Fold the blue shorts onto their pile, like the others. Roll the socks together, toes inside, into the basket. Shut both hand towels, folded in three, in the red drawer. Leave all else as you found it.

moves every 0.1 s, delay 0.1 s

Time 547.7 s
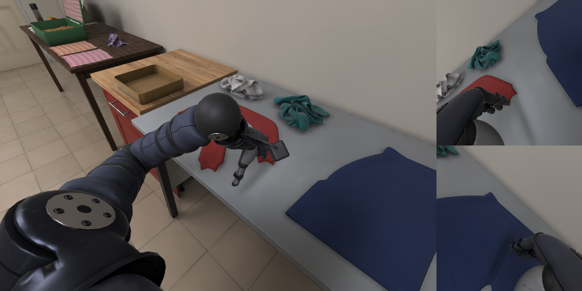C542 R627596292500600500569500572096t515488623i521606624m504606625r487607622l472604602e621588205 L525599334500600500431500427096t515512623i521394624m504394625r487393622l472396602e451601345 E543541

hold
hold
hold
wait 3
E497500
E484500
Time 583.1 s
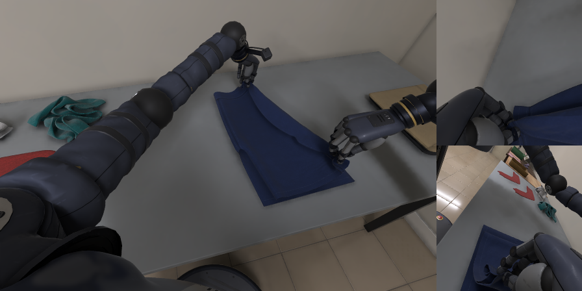C552 R575608322485599499401485495000t515549621i526553625m503555626r488549622l473551609e625576253 L526618412497600497439496421000t520455623i520440627m505450623r487451622l473448609e460583336 E522552

R477477494e501490503 L485487496501502499500
R476478493500500499500 L485487496502502498500
R476480493 L484487496502503498500
R476480493500501500500 L484488496501503499500
R475481493 L485489496500503500500e483497500
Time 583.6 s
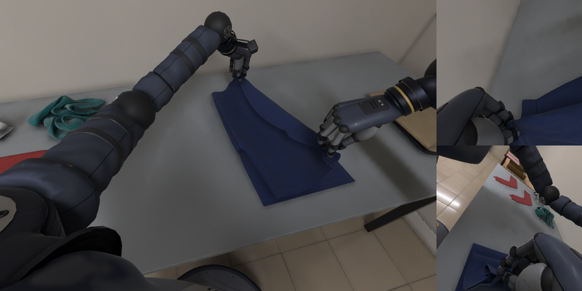C552 R562596319486599500401486496000t515549621i526553625m503555626r488549622l473551609e625571256 L517611410500600500435500424000t520454623i520440627m505450623r487451622l473448609e449585336 E522552

R475483493 L485489496500502500500
R474483493 L485489496500502500500
R473483492 L484490496500503500500
R473484492 L483490496500503500500
R472485493 L484491496500503500500
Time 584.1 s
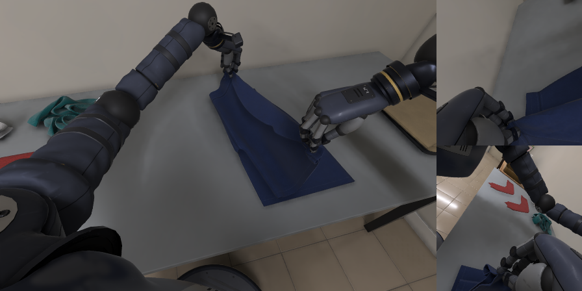C552 R548586315486599500401486497000t515549621i526553625m503555626r488549622l473551609e622568261 L509605408500600501431500427000t520454623i520440627m505450623r487451622l473448609e441584336 E522552

R474487493 L486493496
R477489493e494490510 L487494497499502500500
R481491494 L490495497
R486494495 L492496498500501500500
R493497498 L496498498500501500500
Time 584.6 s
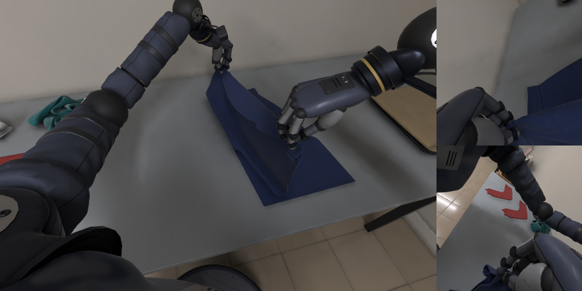C552 R535580312486599500401486497000t515549621i526553625m503555626r488549622l473551609e619563266 L502601406500600500429500430000t520454623i520440627m505450623r487451622l473448609e436583335 E522552

R498499499
L500500500
hold
hold
hold
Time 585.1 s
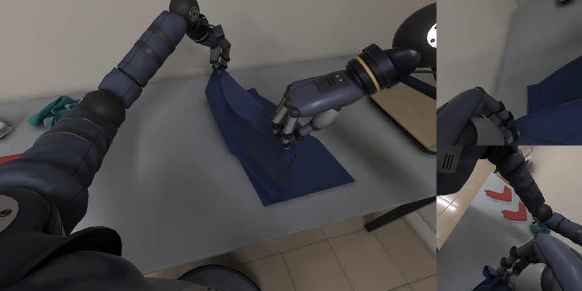C552 R534579311486599500401486497000t515549621i526553625m503555626r488549622l473551609e618563266 L501601406500600500428500430000t520454623i520440627m505450623r487451622l473448609e435583335 E522552

hold
hold
hold
hold
hold
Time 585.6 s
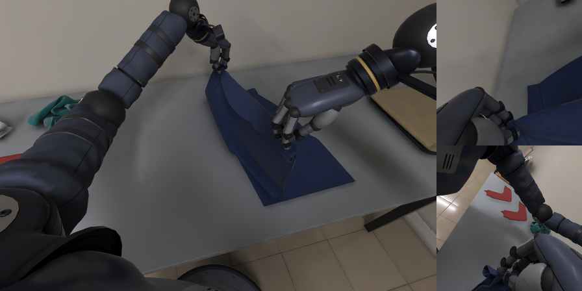C552 R534579311486599500401486497000t515549621i526553625m503555626r488549622l473551609e619563266 L501601406500600500428500430000t520454623i520440627m505450623r487451622l473448609e435583335 E522552

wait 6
R489496497 L498499499
R478493494500500499500 L495499499
R470492491500500498500 L493499498
R468493490500500498500 L492499498
R472495491500500498500 L494498499
